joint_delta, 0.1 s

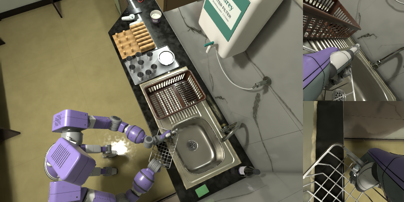R joints 82 24 -64 79 58 -91 154, 572 -67 865, 23 61 -76, -19 -74 -65, 0, tips 17 50 119, 21 63 124, 4 54 126, -13 61 122. L joints 61 9 -42 74 148 54 -24, 718 69 935, 87 -44 -25, -40 -90 18, 0, tips 67 -94 80, 22 -39 60, 5 -37 52, -12 -35 48. Torso joints 448. Base. Camera 537 -127 2293, 1 35 -94, 100 -9 -2

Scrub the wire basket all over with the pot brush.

R501499501496503499498500t503515492i499486495m500488494r501494498 L499500500493495495507500t497499500i500497497m500495501r499497499 B500500500
